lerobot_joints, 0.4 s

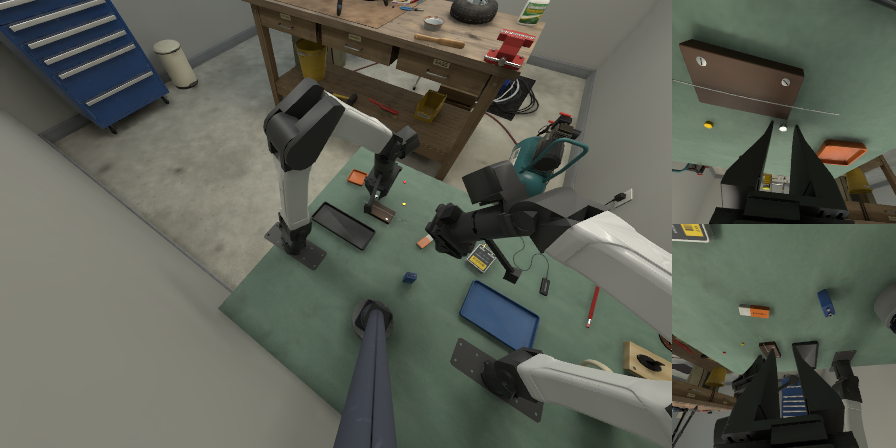R joints 55 -9 112 53 80 -33, 224 -53 131, 9 43 -90, -100 2 -9, 24. L joints 23 8 120 36 98 24, 352 182 14, 30 2 -95, -5 100 1, 27. Camera -105 37 628, 41 28 -87, 56 -83 0
{"right_j1.pos": 55.4, "right_j2.pos": -9.2, "right_j3.pos": 112.0, "right_j4.pos": 53.2, "right_j5.pos": 80.3, "right_j6.pos": -32.7, "right_grip.pos": 32, "left_j1.pos": 23.0, "left_j2.pos": 8.5, "left_j3.pos": 119.9, "left_j4.pos": 36.2, "left_j5.pos": 98.0, "left_j6.pos": 24.5, "left_grip.pos": 36}

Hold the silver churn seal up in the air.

{"right_j1.pos": 55.4, "right_j2.pos": -9.2, "right_j3.pos": 111.9, "right_j4.pos": 53.2, "right_j5.pos": 80.3, "right_j6.pos": -32.7, "right_grip.pos": 32, "left_j1.pos": 23.0, "left_j2.pos": 8.7, "left_j3.pos": 119.8, "left_j4.pos": 35.7, "left_j5.pos": 98.0, "left_j6.pos": 24.5, "left_grip.pos": 36}
